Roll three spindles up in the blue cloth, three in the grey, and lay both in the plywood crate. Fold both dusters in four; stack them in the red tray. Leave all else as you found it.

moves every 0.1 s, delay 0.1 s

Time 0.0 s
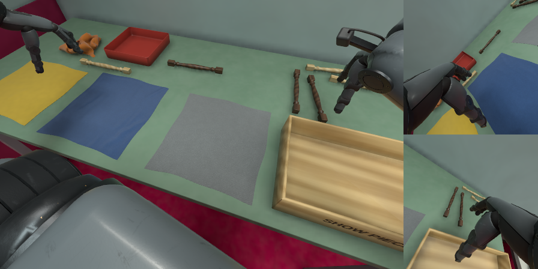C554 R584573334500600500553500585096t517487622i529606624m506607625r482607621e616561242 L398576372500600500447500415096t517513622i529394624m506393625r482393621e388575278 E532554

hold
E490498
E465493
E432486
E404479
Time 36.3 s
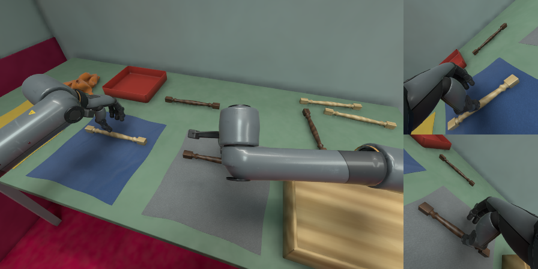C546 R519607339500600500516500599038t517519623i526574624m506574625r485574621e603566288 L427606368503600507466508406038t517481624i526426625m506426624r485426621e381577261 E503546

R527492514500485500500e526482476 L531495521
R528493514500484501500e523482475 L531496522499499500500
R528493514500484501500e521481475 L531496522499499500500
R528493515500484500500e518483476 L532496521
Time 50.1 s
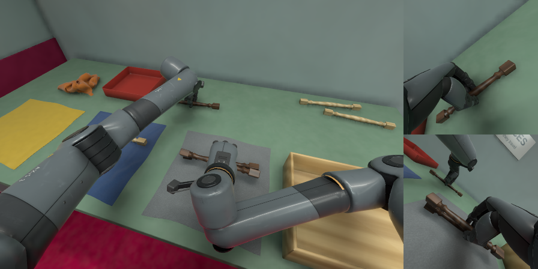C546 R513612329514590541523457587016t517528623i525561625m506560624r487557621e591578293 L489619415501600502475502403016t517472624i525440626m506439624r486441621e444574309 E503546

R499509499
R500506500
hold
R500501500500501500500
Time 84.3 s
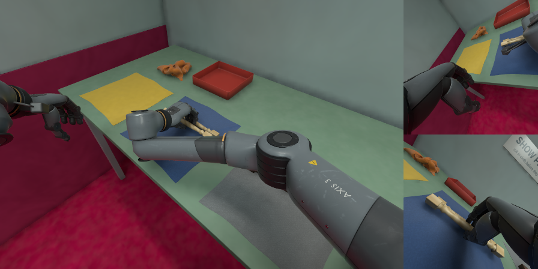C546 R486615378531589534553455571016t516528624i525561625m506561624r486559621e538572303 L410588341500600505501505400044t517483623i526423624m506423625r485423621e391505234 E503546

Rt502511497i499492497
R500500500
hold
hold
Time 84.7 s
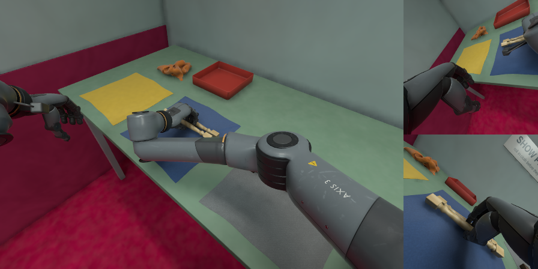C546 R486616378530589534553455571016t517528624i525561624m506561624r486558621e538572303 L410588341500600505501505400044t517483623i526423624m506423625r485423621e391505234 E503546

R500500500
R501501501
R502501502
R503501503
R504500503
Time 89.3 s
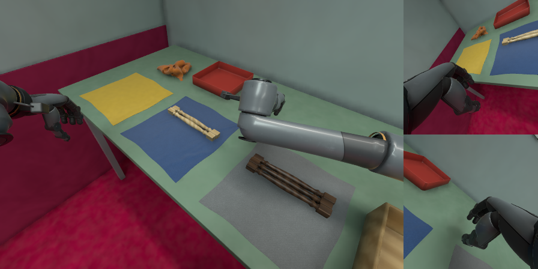C546 R553598367516596521559473576037t517520623i526574625m506574624r485574621e604565287 L410588341500600505501505400044t517483623i526423624m506423625r485423621e391504234 E503546

R550496491
R550496491499500501500
R550496491499500501500
R546496491498500501500e519476467
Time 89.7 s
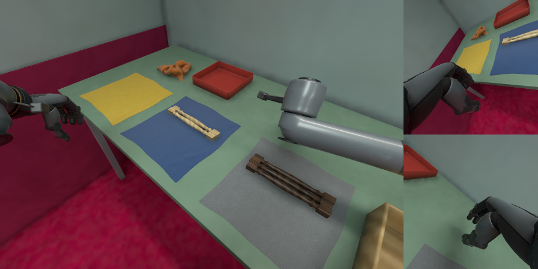C546 R575596363514597520558476577037t517520623i526574625m506574624r485574621e617559272 L410588341500600505501505400044t517483623i526423624m506423625r485423621e391505234 E503546

R528497494e511482480
R509499498e503494494
Re500500500
hold
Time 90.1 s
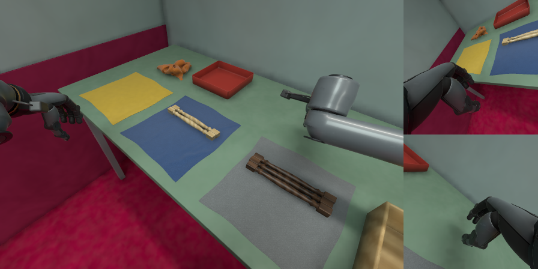C546 R585595361514597518558477578037t517520623i526574625m506574624r485574621e623552262 L410587341500600505501505400044t517483623i526423624m506423625r485423621e391504234 E503546

R504500499
R522498496
R541497492499500501500
R549498490
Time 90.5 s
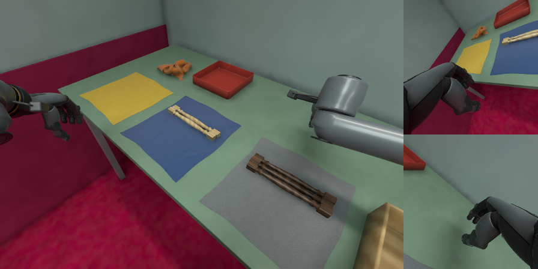C546 R592595360514597518558477578037t517520623i526574625m506574624r485574621e624550259 L410588341500600505501505400044t517483623i526423624m506423625r485423621e391504233 E503546

R550498490499499501500
R550500490499499501500
R550501490499499501500
R550503490498499501500
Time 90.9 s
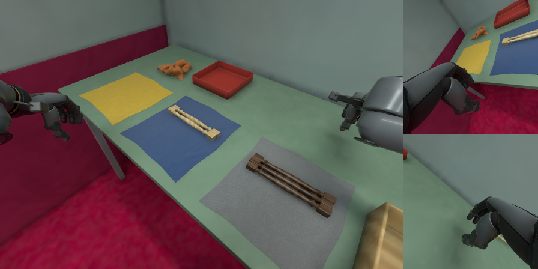C546 R613594356512598516558480579037t517520623i526574625m506574624r485574621e627540245 L410587341500600505501505400044t517483623i526423624m506423625r485423621e391504234 E503546

R550504490
R550504489499500501500
R550503489499500501500
R550503490499500501500
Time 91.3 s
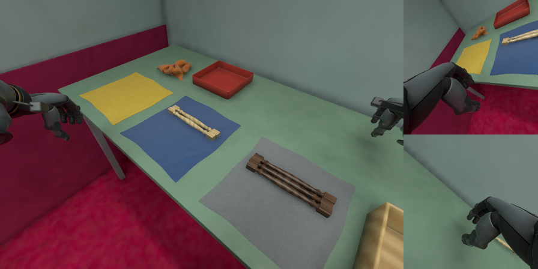C546 R635596351510598514557483580037t517520623i526574625m506574624r485574621e626532237 L410587341500600505501505400044t517483623i526423624m506423625r485423621e391504234 E503546

R550504490499499501500
R550504490
R550503490499500500500
R549504490499500500500
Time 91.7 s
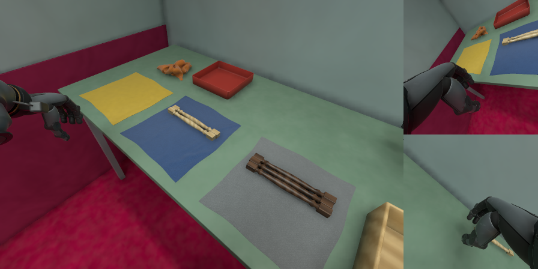C546 R657597347509599513557485581037t517520623i526574625m506574624r485574621e625530234 L410587341500600505501505400044t517483623i526423624m506423625r485423621e391504234 E503546

R549504490499499501500
R550504490499499501500
R549504490499499500500
R548504490498500500500
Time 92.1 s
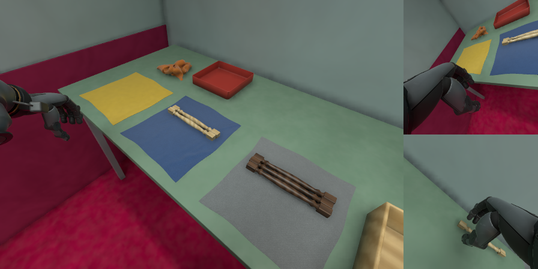C546 R679599342507599511556487582037t517520623i526574625m506574624r485574621e626533236 L410587341500600505501505400044t517483623i526423624m506423625r485423621e391504234 E503546

R546505491498500500500
R542507493e502519522
R536510495499499500500
R528512498
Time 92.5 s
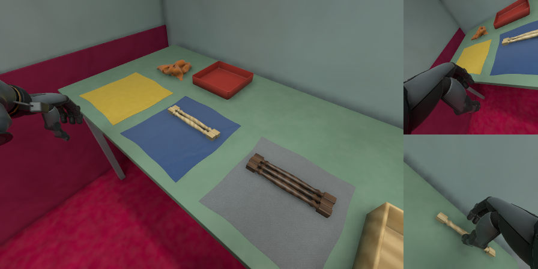C546 R698603339505599509555489583037t517520623i526574625m506574624r485574621e627542244 L410588341500600505501505400044t517483623i526423624m506423625r485423621e391505234 E503546

R520513499498500500500
R512509500
R506506500
R503503500
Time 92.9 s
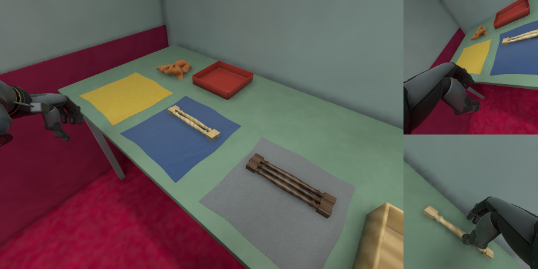C546 R705608338504600507555492583037t517520623i526574625m506574624r485574621e625550254 L410588341500600505501505400044t517483623i526423624m506423625r485423621e391504234 E503546

hold
hold
hold
R500502499
R500505499
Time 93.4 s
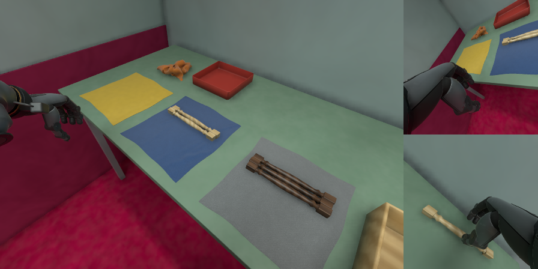C546 R706608338505600507555491583037t517520623i526574625m506574624r485574621e625551255 L410588341500600505501505400044t517483623i526423624m506423625r485423621e391504234 E503546

R500509499
R500513500
R501514500
R501513500
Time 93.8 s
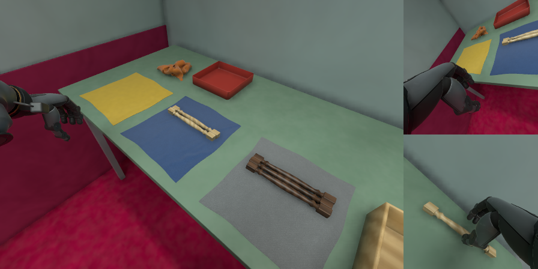C546 R706612338505600507555491583037t517520623i526574625m506574624r485574621e625553256 L410588341500600505501505400044t517483623i526423624m506423625r485423621e391504234 E503546

R500510500
R500506500
hold
R500501500
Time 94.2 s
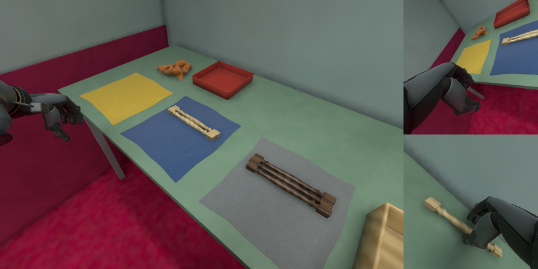C546 R706616338505600507555491583037t517520623i526574625m506574624r485574621e624556257 L410588341500600505501505400044t517483623i526423624m506423625r485423621e391504234 E503546

hold
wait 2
R500501499
hold
R500502500
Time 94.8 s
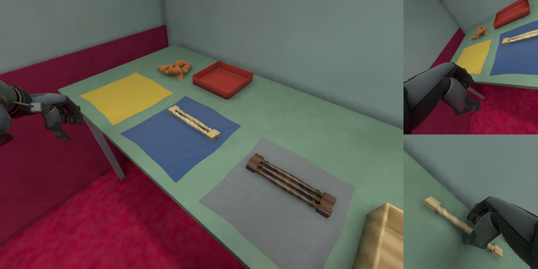C546 R706617338505600507555491583037t517520623i526574625m506574624r485574621e624556258 L410588341500600505501505400044t517483623i526423624m506423625r485423621e391504234 E503546

R500502500
R500502500
R500502500
R499502500
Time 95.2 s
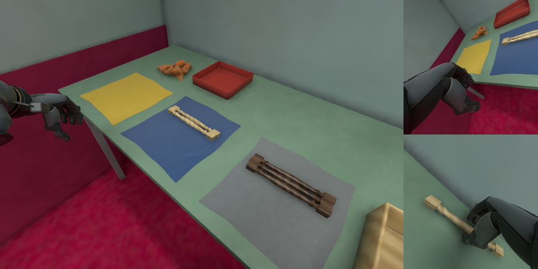C546 R707618338505600507555491583037t517520623i526574625m506574624r485574621e624556258 L410588341500600505501505400044t517483623i526423624m506423625r485423621e391504234 E503546

R500500500
hold
hold
hold
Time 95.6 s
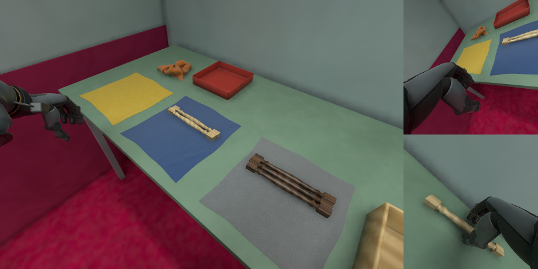C546 R707618338505600507555491583037t517520623i526574625m506574624r485574621e624557258 L410588341500600505501505400044t517483623i526423624m506423625r485423621e391504234 E503546

Rt500499500
Rt500499500
Rt500501500i500499500m500499500r500498500
Rt500504500i500496500m500496500r500494500
Ri500496500
Rt500504500i500495500m500496500r501494500
Ri500496500m500496500r501494500
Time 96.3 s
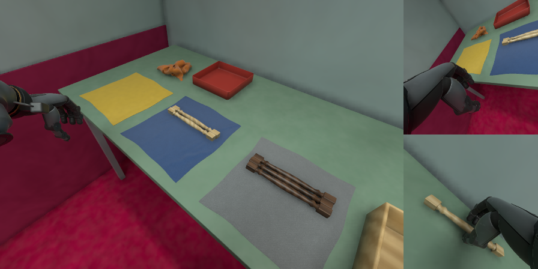C546 R707618338505600507555491583031t517523623i526570625m506571624r485569621e624557258 L410588341500600505501505400044t517483623i526423624m506423625r485423621e391504234 E503546

Rt500503500i500496500m500496500r501494500
Rt500503500i500496500m500496500r501494500
Rt500503500i500496500m500496500r501494500
Rt500503500i500495500m500496500r501494500
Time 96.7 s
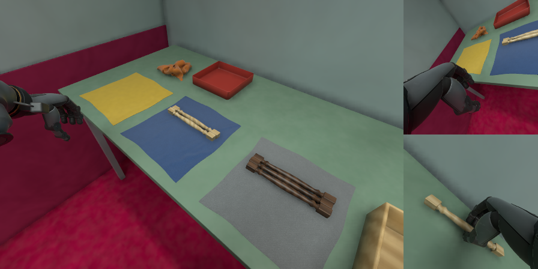C546 R707618338505600507555491583023t517526623i525565625m506566624r486562621e624557258 L410588341500600505501505400044t517483623i526423624m506423625r485423621e391504234 E503546

Rt500504500i500495500m500496500r501494500
Rt500499500i500495500m500496500r500499499
Ri500500499m500496500
Ri500501500m500496501r500501499
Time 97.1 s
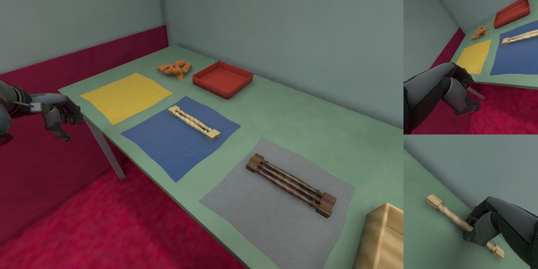C546 R707618338505600507555491583018t517526624i525561625m506561624r486558621e624557258 L410588341500600505501505400044t517483623i526423624m506423625r485423621e391504234 E503546

Rm500496500
Rt500504500i500499500m500500499
Rt501509499i500496499m500500499
Rt501512497i500494498m500499498r500499500
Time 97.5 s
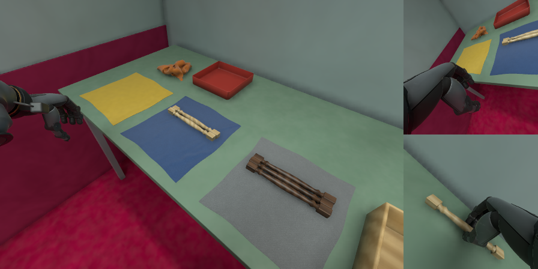C546 R707618338505600507555491583018t517526624i525561625m506559625r486559621e624557258 L410588341500600505501505400044t517483623i526423624m506423625r485423621e391504234 E503546

Rm500497498
Rt501510497i499493498m500495498
Rt501510498r500499499
hold
Rm500496499r500499500
R499498500
R499494499
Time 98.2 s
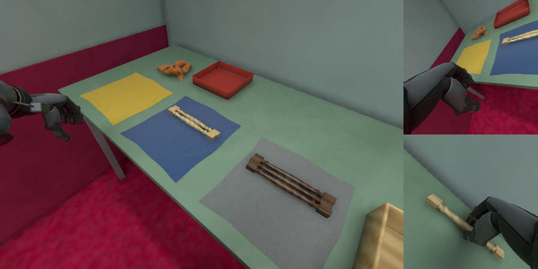C546 R707618338505600507555491583015t517528623i525560624m506559624r486558621e624557258 L410588341500600505501505400044t517483623i526423624m506423625r485423621e391504234 E503546

R499488498
R497482497
R494478498
R491477499
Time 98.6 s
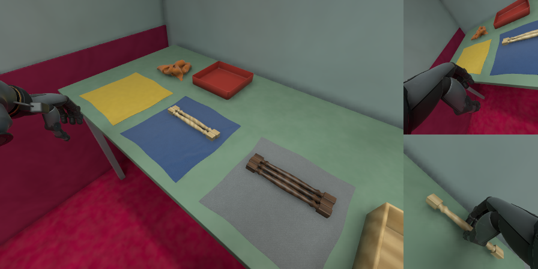C546 R705612337505600507555491583015t517528623i525560624m506559625r486558621e625553254 L410588341500600505501505400044t517483623i526423624m506423625r485423621e391504234 E503546

R483479501501501500500
R473483503
R464488505501501499500
R457492507502501499500
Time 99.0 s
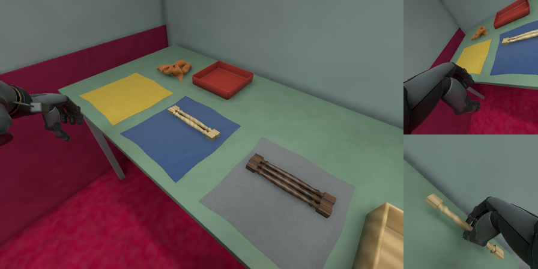C546 R696604338506599508556490582015t517528623i525560624m506559625r486558621e627543245 L410588341500600505501505400044t517483623i526423624m506423625r485423621e391504234 E503546

R452494509
R450495511502501500500
R450495511502501499500
R450495511502501499500
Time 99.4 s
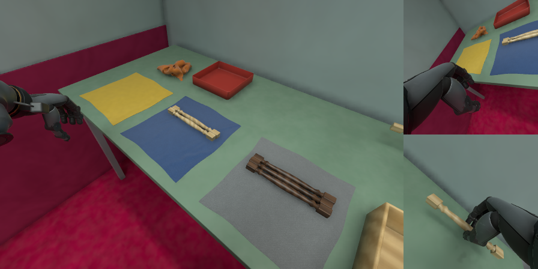C546 R676601342508599510557487581015t517528623i525560624m506559625r486558621e626534237 L410588341500600505501505400044t517483623i526423624m506423625r485423621e391504234 E503546

R450494511502501500500
R450495510502501500500
R451495510502501499500
R451495511502501499500
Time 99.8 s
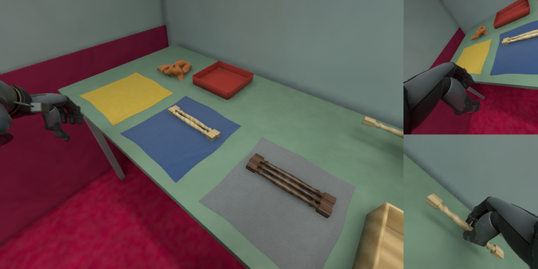C546 R654599347510599513558483580015t517528623i525560624m506559625r486558621e625530234 L410588341500600505501505400044t517483623i526423624m506423625r485423621e391504234 E503546

R450495511502501500500
R450495510501501500500
R450495511501501499500
R450495511502501499500
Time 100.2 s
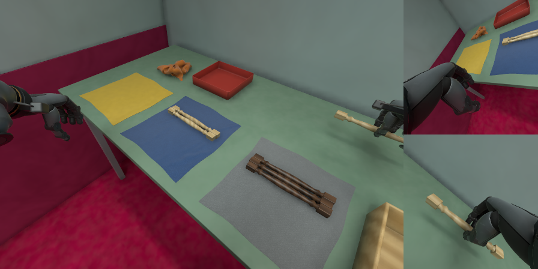C546 R632597352512598516559480578015t517528623i525560624m506559625r486558621e626532236 L410588341500600505501505400044t517483623i526423624m506423625r485423621e391504234 E503546

R451496510502501499500
R451496510502501499500e501520523
R450497510501501499500e499520528
R449498509501500498500e498525529
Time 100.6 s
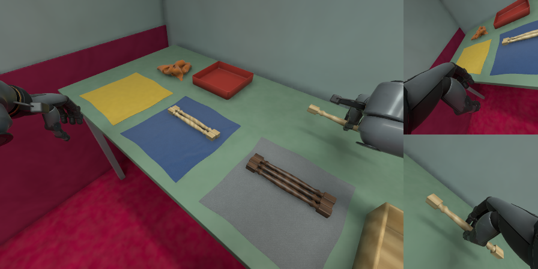C546 R610595356514597519560476576015t517528623i525560624m506559625r486558621e627540244 L410588341500600505501505400044t517483623i526423624m506423625r485423621e391504234 E503546

R450501508502500498500e494528532
R451503507502500498500e491527532
R467502505
R487501502
